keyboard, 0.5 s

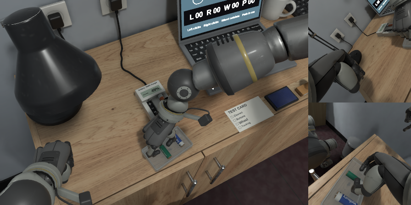R 39 659 262, 18 98 -4, -79 12 -60, 11, tips 15 23 91, 14 57 92, 5 37 62, -9 34 55, -18 33 50. L -167 557 184, -1 99 10, 7 10 -99, 0, tips 18 -37 67, 15 -40 105, 5 -37 63, -9 -34 56, -19 -33 50. Camera 684, 2 85 52, 100 -2 0

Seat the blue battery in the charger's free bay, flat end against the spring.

R> r13 ring 0 -1 1
